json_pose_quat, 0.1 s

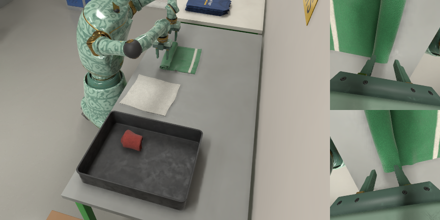R 493 -86 76, 0 1 -100, 100 2 0, 50. L 492 131 77, 0 0 -100, -100 -2 0, 50. Base. Camera 877 -1438 1063, -18 67 -72, 96 27 1
{"right": {"position": [0.493, -0.086, 0.076], "rotation": [0.001, -0.702, -0.713, -0.003], "gripper": 0.050}, "left": {"position": [0.492, 0.131, 0.077], "rotation": [0.001, 0.714, -0.700, -0.002], "gripper": 0.050}, "base": [0.000, 0.000, 0.000]}

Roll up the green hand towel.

{"right": {"position": [0.492, -0.085, 0.071], "rotation": [-0.009, -0.702, -0.713, -0.007]}, "left": {"position": [0.490, 0.132, 0.072], "rotation": [-0.005, 0.714, -0.700, 0.004]}}
